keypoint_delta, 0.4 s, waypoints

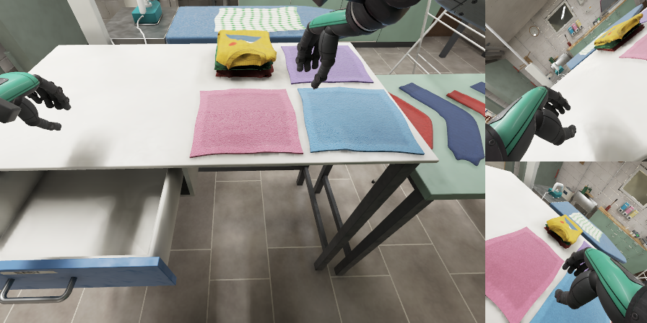R 135 241 437, -10 99 6, -26 -8 96, 43, tips 15 18 124, 21 76 125, 4 75 126, -13 76 122, -28 78 110. L -380 303 382, 1 93 38, -5 38 -93, 31, tips 15 -24 124, 21 -70 126, 4 -70 125, -13 -70 122, -27 -72 109. Base. Head 0 42. Camera 1282, 0 76 65, 100 0 0

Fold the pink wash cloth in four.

R498502507500500503502501495t500503500i500500500m500498500r500499500l500500500 L511500509500501493501500502t500500500r500499500l500500500 B500500500
